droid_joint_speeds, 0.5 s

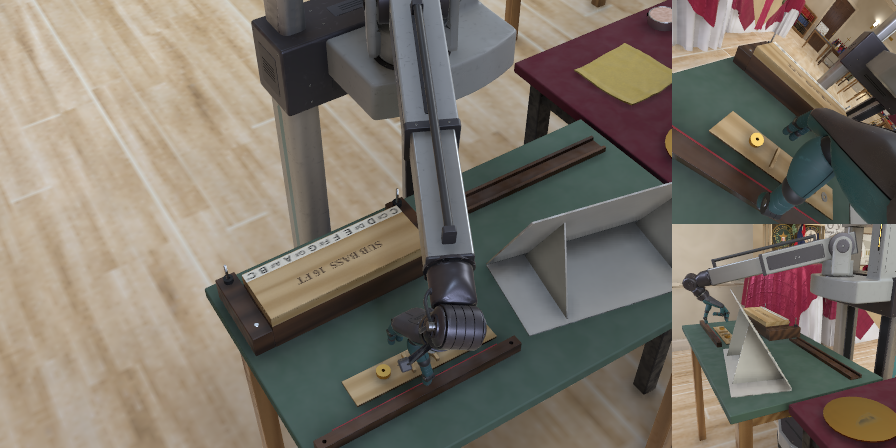R joints 26 76 222 -17 -109 153, 546 -317 72, -1 0 -100, -100 0 1, 88, tips 15 -4 122, 23 98 120, 6 99 123, -8 32 78, -18 32 70. Torso joints 696. Base. Camera 1322 -796 1334, -64 30 -71, 48 87 -7

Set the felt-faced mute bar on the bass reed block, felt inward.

[-0.01, -0.04, 0.026, 0.01, 0.04, 0.02, 0.06, 0.000, 0.000, 0.000, 0.000, 0.000, 0.000, 0.000, 0.000, 0.000, 0.000, 0.000, 0.000, 0.000, 0.000, 0.000, 0.000, 0.000, 0.000, 0.000]
